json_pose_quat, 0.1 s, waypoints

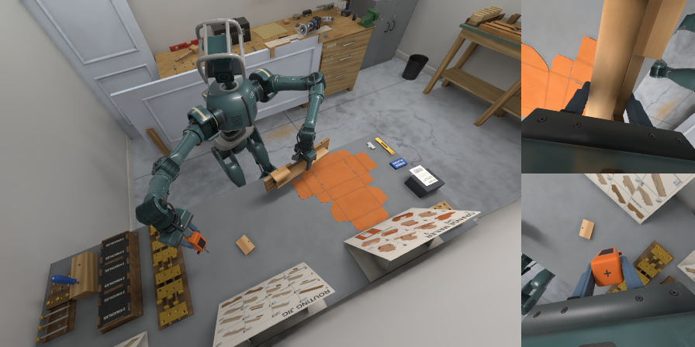R 489 -574 353, 19 9 -98, 50 -87 1, 42. L 500 47 177, 2 0 -100, -98 18 -2, 58. Base. Camera 844 -513 1035, -45 35 -82, 70 71 -8
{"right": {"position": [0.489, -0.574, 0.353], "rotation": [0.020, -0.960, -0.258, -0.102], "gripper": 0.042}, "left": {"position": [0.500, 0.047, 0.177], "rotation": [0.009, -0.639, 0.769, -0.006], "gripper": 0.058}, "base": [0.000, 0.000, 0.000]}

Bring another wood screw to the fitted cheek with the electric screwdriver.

{"right": {"position": [0.489, -0.575, 0.355], "rotation": [0.020, -0.960, -0.258, -0.104], "gripper": 0.032}, "left": {"position": [0.499, 0.047, 0.179], "rotation": [0.006, -0.639, 0.769, -0.006], "gripper": 0.018}, "base": [0.000, 0.014, 0.018]}
